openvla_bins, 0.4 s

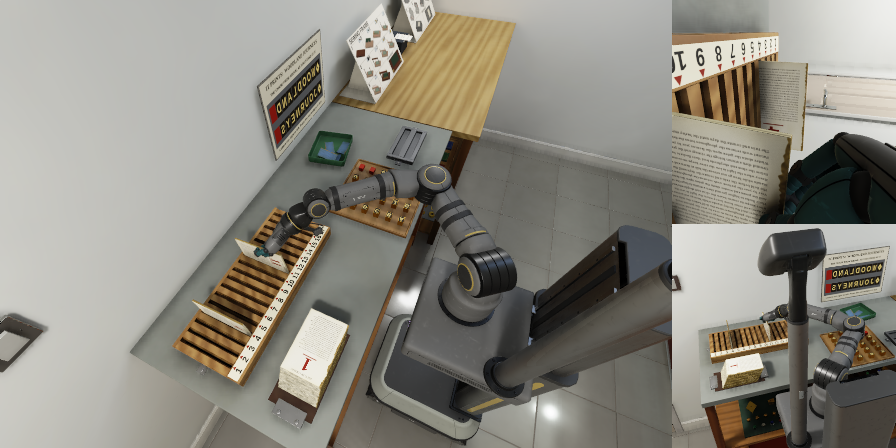R -211 73 901, -66 25 71, -40 68 -62, 1, tips 12 31 104, 18 44 105, 4 45 105. Base. Camera 887, -4 -59 -81

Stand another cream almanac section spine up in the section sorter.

130 131 130 130 125 130 2 128 128 128 128 128 128 128 128 128 128 128 128
